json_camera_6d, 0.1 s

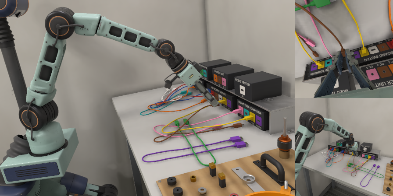R 250 11 1047, 68 66 31, -15 -29 94, 11. Base. Camera 444, -14 -94 -32
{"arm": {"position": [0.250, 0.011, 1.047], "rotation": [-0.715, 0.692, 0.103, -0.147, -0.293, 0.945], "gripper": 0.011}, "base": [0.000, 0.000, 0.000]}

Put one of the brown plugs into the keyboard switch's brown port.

{"arm": {"position": [0.237, -0.002, 1.096], "rotation": [-0.706, 0.704, 0.076, -0.191, -0.293, 0.937], "gripper": 0.000}, "base": [0.000, 0.000, 0.000]}
